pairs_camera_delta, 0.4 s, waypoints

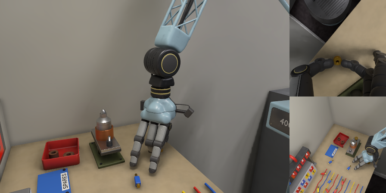R 45 167 669, -2 96 27, -45 24 -86, 19, tips 0 -23 157, 30 110 168, 0 19 160, -30 110 168. Camera 368, 0 -96 -29

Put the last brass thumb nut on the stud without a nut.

position x=-3 y=-28 z=-10 rotation rx=-0.5 ry=+1.0 rz=+0.3 grip=-15 thumb thumb_x=+0 thumb_y=+6 thumb_z=-2 index index_x=+0 index_y=-5 index_z=+2 middle middle_x=+0 middle_y=-10 middle_z=-4 ring ring_x=+0 ring_y=-5 ring_z=+3
